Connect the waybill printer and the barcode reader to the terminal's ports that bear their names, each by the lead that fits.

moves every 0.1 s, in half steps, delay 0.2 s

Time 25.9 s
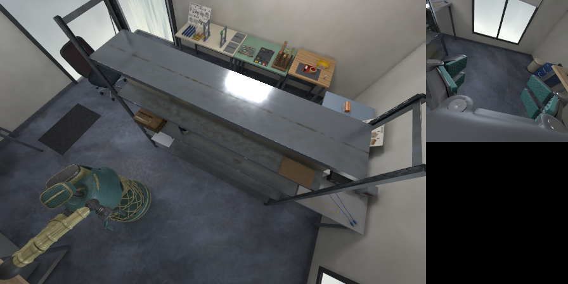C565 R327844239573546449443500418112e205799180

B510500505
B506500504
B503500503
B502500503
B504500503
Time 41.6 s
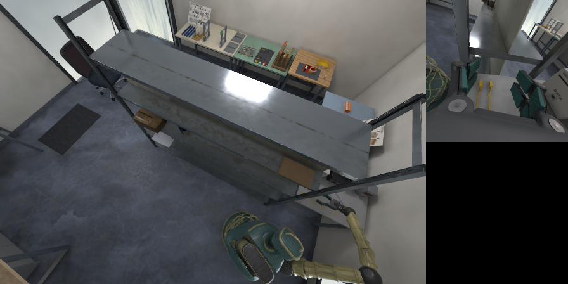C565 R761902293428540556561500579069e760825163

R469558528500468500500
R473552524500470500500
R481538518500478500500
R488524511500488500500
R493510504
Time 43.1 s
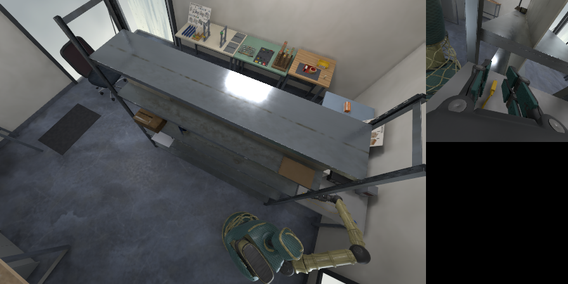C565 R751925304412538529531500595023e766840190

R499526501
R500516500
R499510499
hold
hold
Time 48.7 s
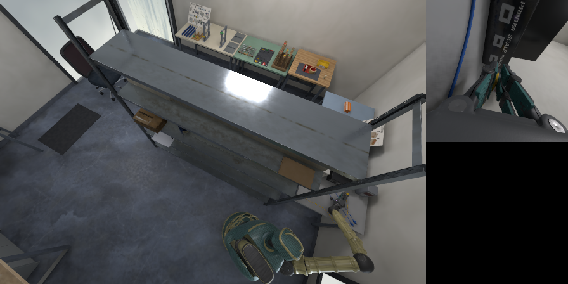C565 R845927301576507564504400506010e772846176

R523516536
R517510533
R516502526
R512500522
R508498517
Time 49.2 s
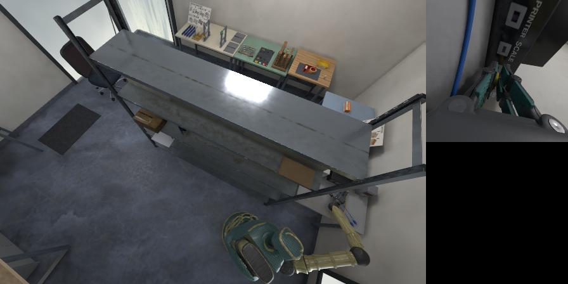C565 R851931310577508564505400506010e773851185

R505498514500498500500
R504498510
R502498509
hold
R503498506
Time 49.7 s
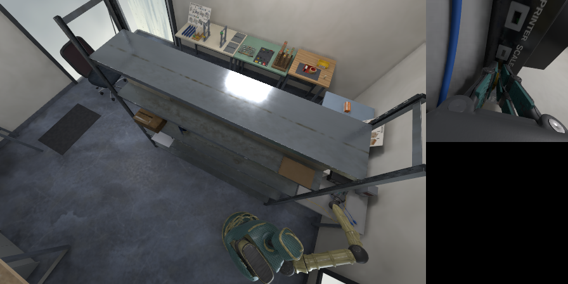C565 R853931313577508564505400506010e773853188

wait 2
R504500507
R505500512
R508500514501496501500
R511500517
R509500516500496500500
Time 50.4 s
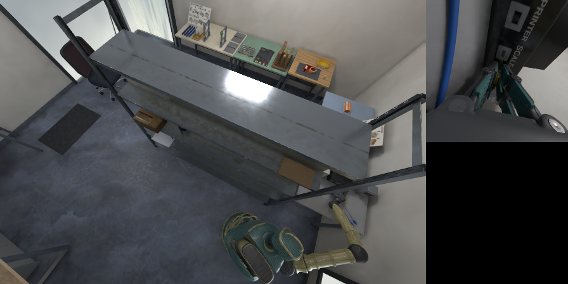C565 R853931314577508564505400506010e773853189

R511500517
hold
hold
R504500504500498500500
R499500496500500500500
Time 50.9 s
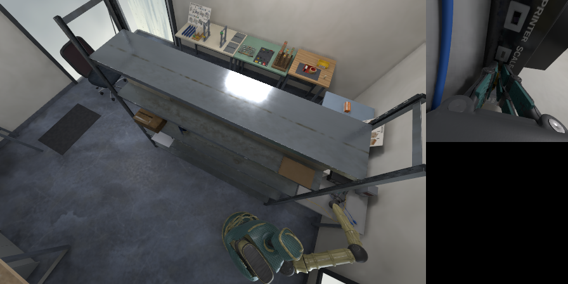C565 R853931314577508564506400505010e773854189

R497500494
R496500496500500500500
hold
R496500496
hold
R497500497
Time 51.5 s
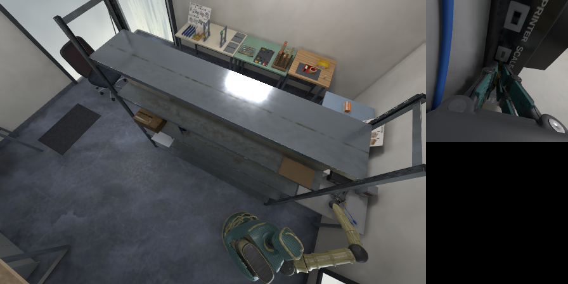C565 R853931314577508564506400505010e773853189

R499500499500502500512
R499500501
R499500499500500500500
hold
hold
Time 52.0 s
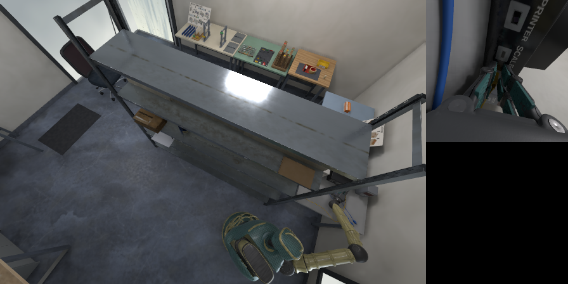C565 R853932314577508564506400505021e773854189

R492498497
R483498491
R474494480
R464490473500500500512e492472480
R459478467
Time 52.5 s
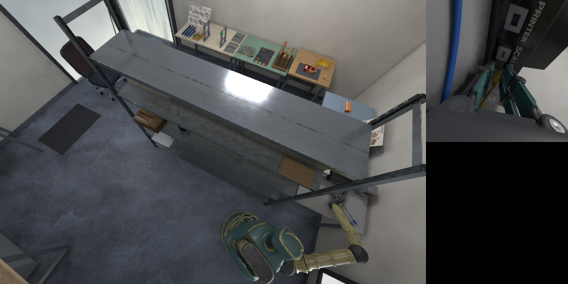C565 R851932313577508564506400505022e773853188

R459468467
R469468472
R481476479
R491488490
hold
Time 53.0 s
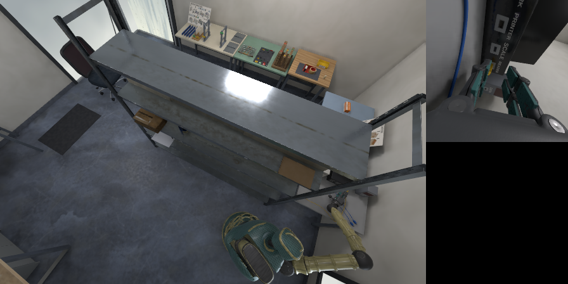C565 R842926305577508564506400505034e771844180

hold
hold
hold
R503498500503502503500
R510498496505506506500e497498506
R517498492511512509500e497498511
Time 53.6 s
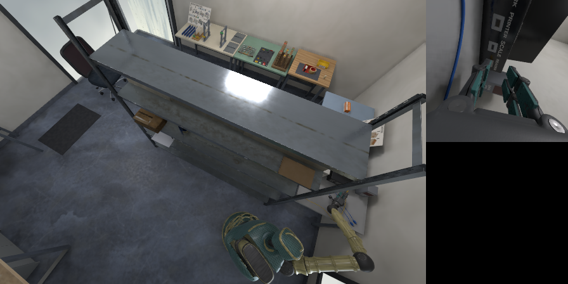C565 R841924303577508564506400505034e770843178

R523496490515516511500e497498514
R530496486521520514500e496498520
R535496482526526517500e495498524
R538496476529530520500e493498525
R539498472533534521500e493498528
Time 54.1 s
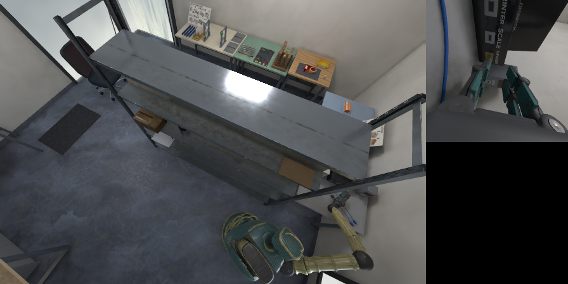C565 R846924301583508555515401492034e769842181

R540498466537538520500e493498531
R537500463542542519500e493500536
R533502462544544519500e490498539
R529502457546548518500e490498539
R523504454549550515500e488500541
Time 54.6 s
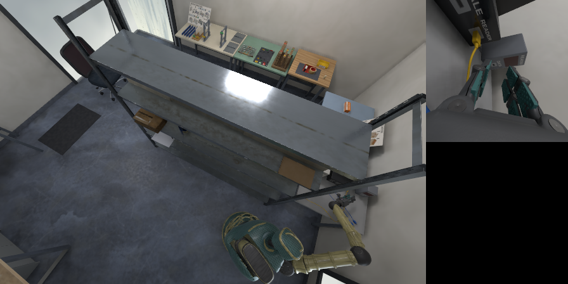C565 R857923293595511530524414454034e768842188

R519506447549552512500e488500541
R520504436545556508500e490502536
R519496423542562502500e492504532
R513496417540564499500e493506528
R503496418537562496500e493504525
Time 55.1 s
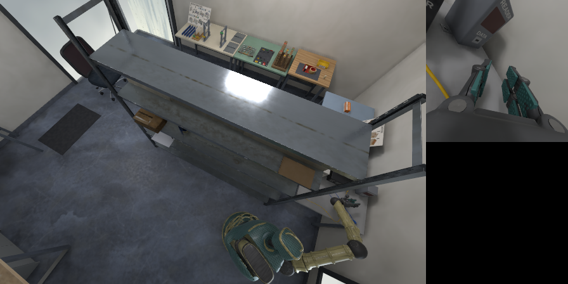C565 R863925279598518490502446416034e765842198

R495496423534560496500e492502524
R486496434530556494500e492502524
R480496445527554494500e493504522
R477498451523550492500e495506521
R475496461520546492500e495504518
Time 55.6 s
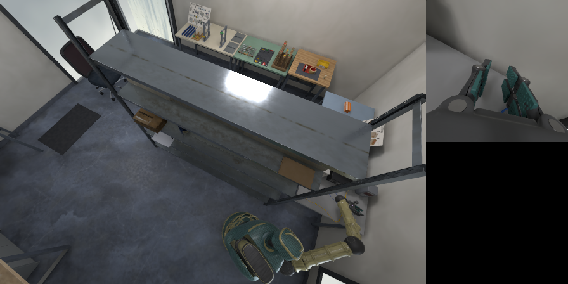C565 R864924258581526448453477415034e763843204

R473496471517540492500e496504517
R474496478514534495500e497504514
R478498482512528495500e497504511
R482498487507522496500e498502510
R486498491506516497500e500502508
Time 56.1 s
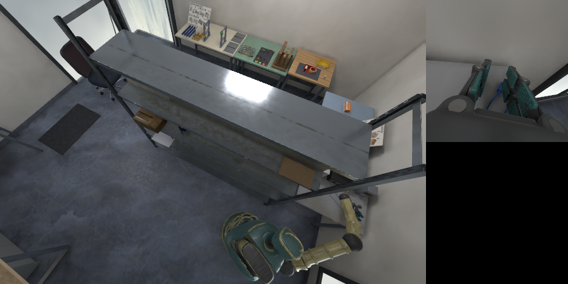C565 R857924249558534426422495437034e762843208

R492498497504510499500
hold
hold
R500508494500502500491
R499516487
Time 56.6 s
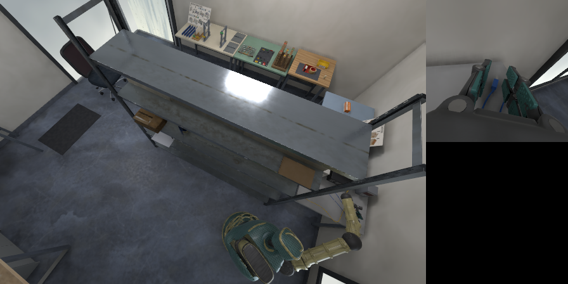C565 R854923246549537421415500448034e762844209

R501528480501502501500
R501534480503504503500
R501532486
R500524494
R499516499
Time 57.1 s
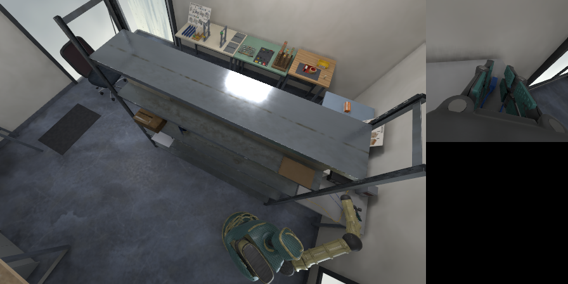C565 R855929243547538420414500450025e764846208

R499510501
hold
hold
R500498500500500500475
hold
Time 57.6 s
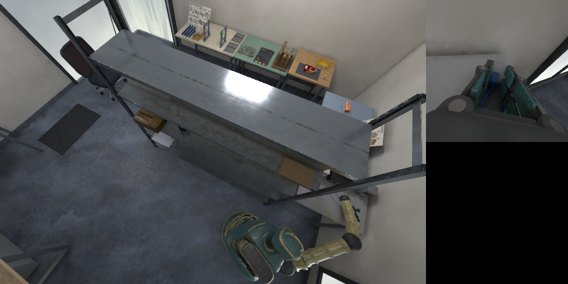C565 R855933242546538420413500450025e765848208

hold
hold
R497498500
R497492503
R497482506
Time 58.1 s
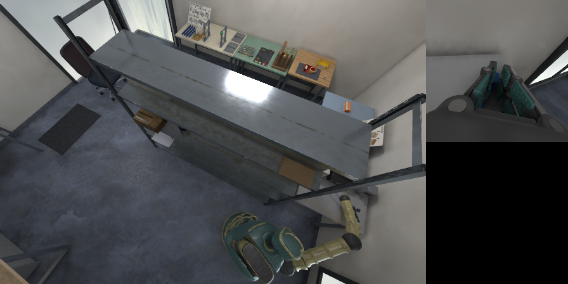C565 R855933242546538420413500450013e765848208

R495470507
R494462508
R495464510
R497476508
R498490504
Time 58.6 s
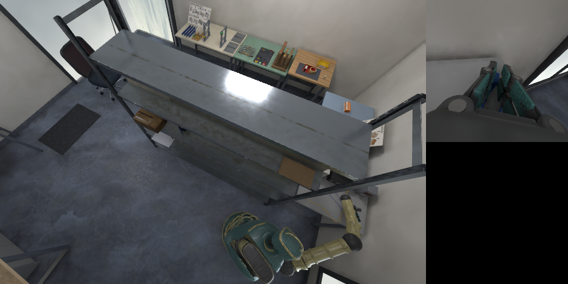C565 R854928244546538420413500450013e763845208

hold
hold
hold
R501498501499496501500
R504494504497492503500
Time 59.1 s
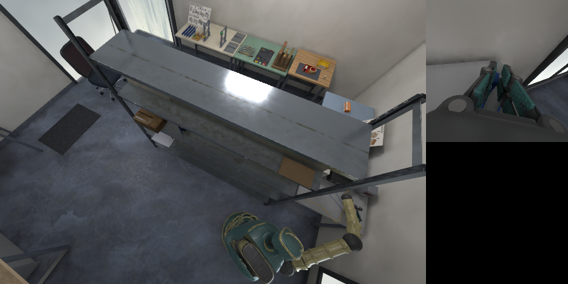C565 R854924245546538420413500450013e762844208

R508492509497486506500
R511490515495480510500
R512486519494476511500e498488486
R513482523492472512500e498486483
R514482528488466514500e496484484
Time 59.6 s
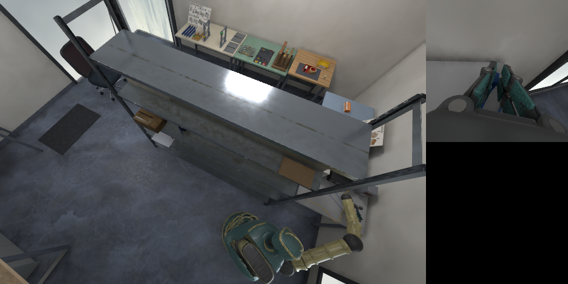C565 R856923247553538425420493440013e762842207

R514480536485462516500e495482488
R512480543481458518500e492480488
R508480547477454519500
R505480553472450520500
R500480559465444518500
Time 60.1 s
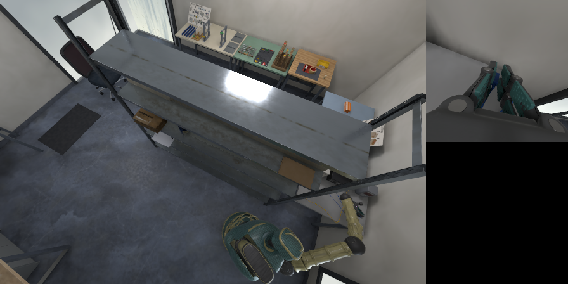C565 R859918256571538441447473420013e760838203

R496482569460440515500e473466503
R485484579451432512500e464460514
R473488592442424507500e454452524
R461494596439420499500e445452534
R454502589444426492500e443458539
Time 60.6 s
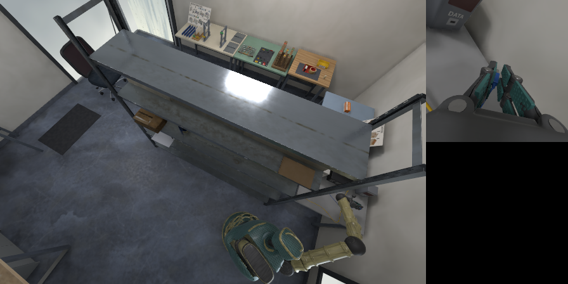C565 R858913275590533473500436423013e754830204

R453510573454438488500e452470536
R455512560464448487500e462478530
R455514552471456486500e471486524
R454516548475460485500e479494522
R454518542478464485500e488498516
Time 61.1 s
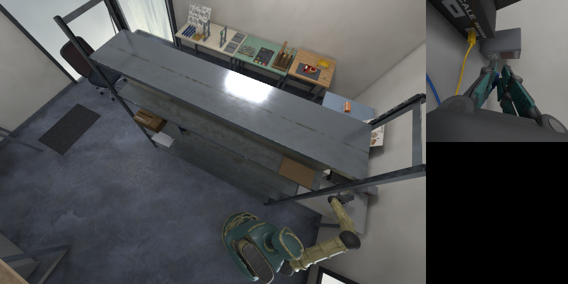C565 R846915296596521517526409469013e741820214

R455518536481468485500e494500511
R455518533485470487500e498504507
R455520531488470487500e501506507
R456520526489472485500e504508504
R457520524491476487500e507508502
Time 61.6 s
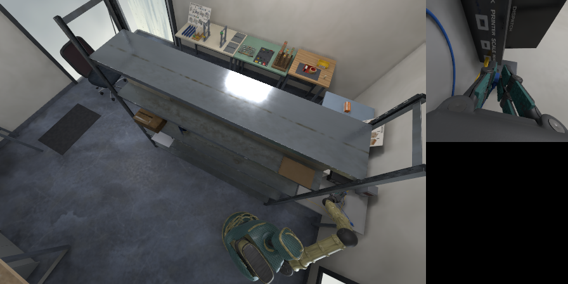C565 R834920306589514543518402493013e737820218

R460520518492480488500
R463518515493482490500
R468516513496484493500
R474514510497486494500
R481508506497490494500e510506493
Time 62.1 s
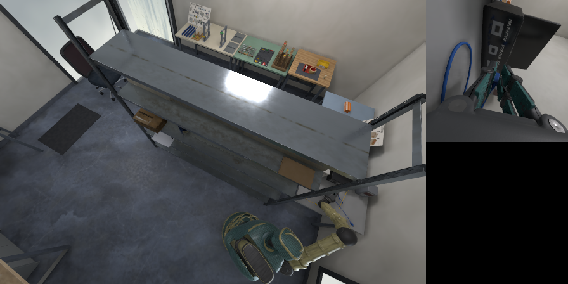C565 R823925312580508560507400504013e738822219

R487506504497494497500
hold
hold
R501500501
R505504506
R509508513
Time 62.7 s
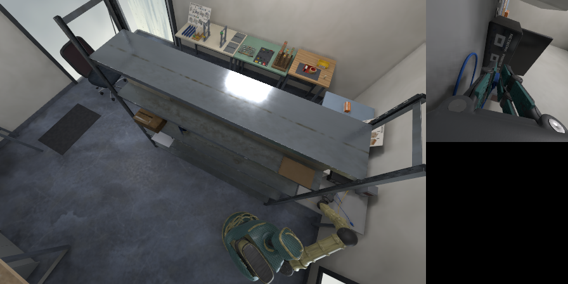C565 R819927313576507564504400506013e740823219

R517516525
R524520532501500499500
R524518535
R518512532
R514502528
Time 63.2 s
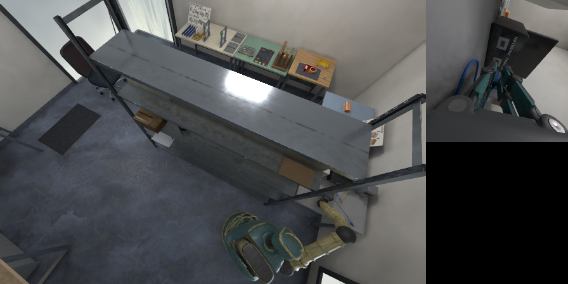C565 R823930318576507564504400506013e743828222

R512500525
R509500519
R507500513
R502498509
R504500507
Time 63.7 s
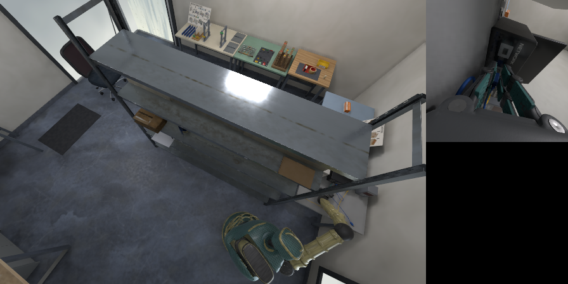C565 R827932325576507564504400506013e744833226

hold
hold
hold
R501500504500498500500
R503500506
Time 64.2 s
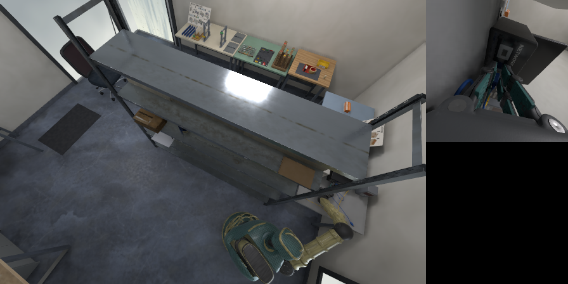C565 R828932326576506564504400506013e744833227

R504500507e498502507
R505500512
R509502516500496500500
R510502520
R512502519
R511500517499496501500
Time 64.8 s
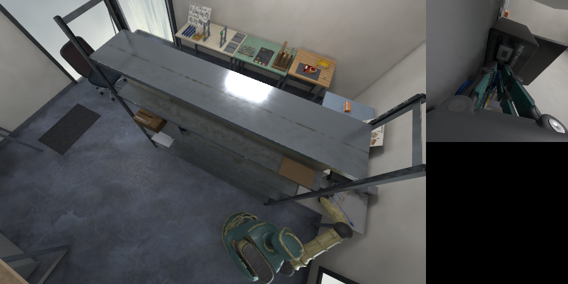C565 R829932327576506565503400505013e744834228

R512500519
hold
hold
R505500506500498500500
R499500496500500500500
R497500494
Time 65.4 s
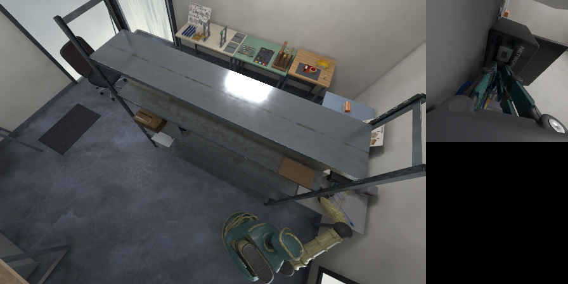C565 R829932328576506564504400505013e744834228

R496500496500500500500
hold
R497498497
hold
hold
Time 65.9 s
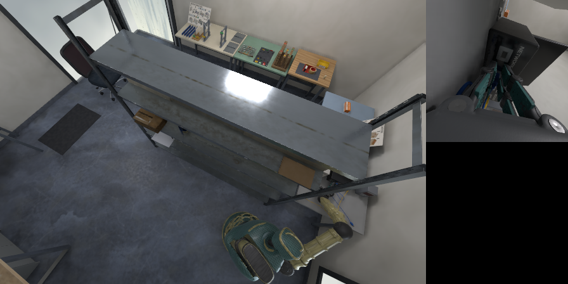C565 R829932328576506564503400505013e744834228

R499500501500500500512
hold
hold
hold
R499498499
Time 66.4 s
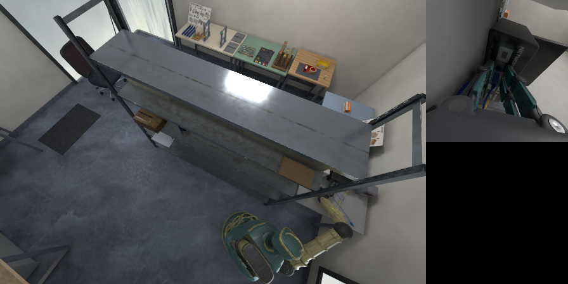C565 R829932328576506565504400505025e744834228

R493498495
R485498489
R474496480
R464492473501500499509e483474491
R459480467
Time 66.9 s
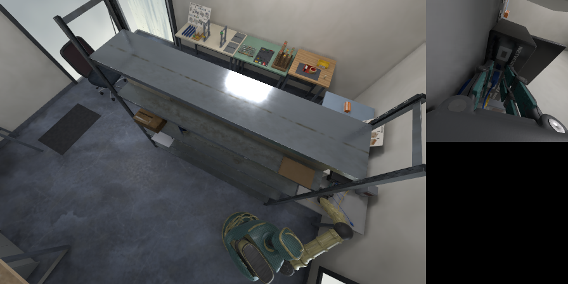C565 R826931326576506565504400505025e744833227

R459468464500500500500
R469468469
R481474479
R490488493
hold
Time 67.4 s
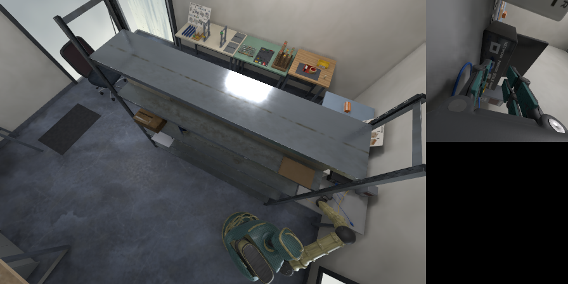C565 R817925317576506565503400505034e739824222

R500500500
hold
hold
R500498500500502500500
R506494497503504500500
R513490496506506500500
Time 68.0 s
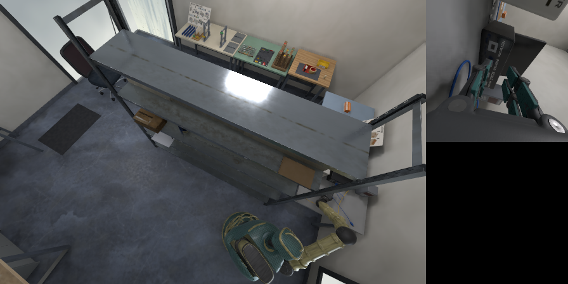C565 R816924317576506565503400505034e738822220

R521486494508510503500
R529482490511516503500
R535478487514520503500
R539476483515522502500e500504506
R543474476518526502500e500504506
